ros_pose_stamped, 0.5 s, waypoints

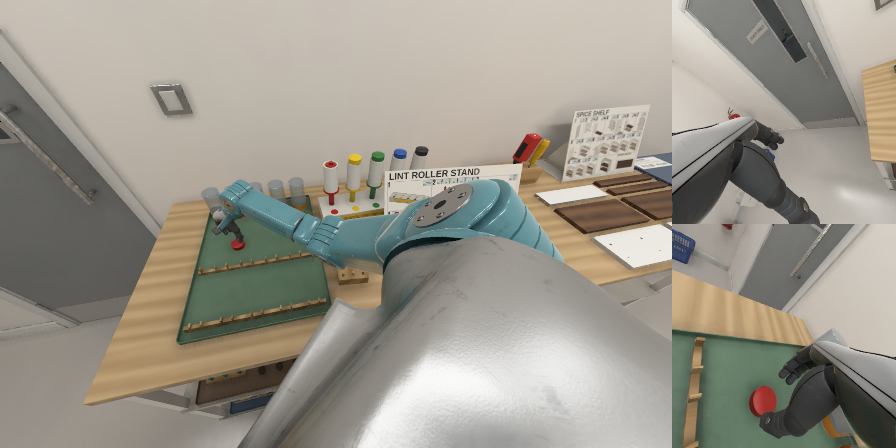R 622 -304 64, -2 0 -100, 100 -6 -2, 54, tips 15 12 124, 21 81 125, 5 81 126. L 458 334 529, 0 0 -100, -100 0 0, 96, tips 15 12 123, 21 -106 124, 4 -106 125. Base. Head -58 46. Camera 78 -69 618, 37 -59 -72, -85 -53 0
right_pose: {position: {x: 0.6220, y: -0.3044, z: 0.0642}, orientation: {x: -0.727, y: -0.687, z: 0.006, w: 0.007}}
right_gripper: {position: 0.0541}
right_thumb: {thumb_x: 0.0153, thumb_y: 0.0122, thumb_z: 0.1240}
right_index: {index_x: 0.0210, index_y: 0.0811, index_z: 0.1254}
right_middle: {middle_x: 0.0045, middle_y: 0.0814, middle_z: 0.1256}
left_pose: {position: {x: 0.4583, y: 0.3343, z: 0.5291}, orientation: {x: 0.707, y: -0.707, z: 0.000, w: 0.000}}
left_gripper: {position: 0.0960}
left_thumb: {thumb_x: 0.0151, thumb_y: 0.0120, thumb_z: 0.1231}
left_index: {index_x: 0.0212, index_y: -0.1057, index_z: 0.1242}
left_middle: {middle_x: 0.0041, middle_y: -0.1062, middle_z: 0.1253}
base: {forward: 0.0000, left: 0.0000, turn_left: 0.000}
head: {pan: -1.015, tilt: 0.799}

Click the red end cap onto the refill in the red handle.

right_pose: {position: {x: 0.6226, y: -0.3055, z: 0.0548}, orientation: {x: -0.728, y: -0.685, z: 0.002, w: 0.006}}
right_gripper: {position: 0.0544}
right_thumb: {thumb_x: 0.0154, thumb_y: 0.0119, thumb_z: 0.1240}
right_index: {index_x: 0.0211, index_y: 0.0806, index_z: 0.1254}
right_middle: {middle_x: 0.0044, middle_y: 0.0812, middle_z: 0.1255}
left_pose: {position: {x: 0.4583, y: 0.3344, z: 0.5290}, orientation: {x: 0.707, y: -0.707, z: 0.000, w: 0.000}}
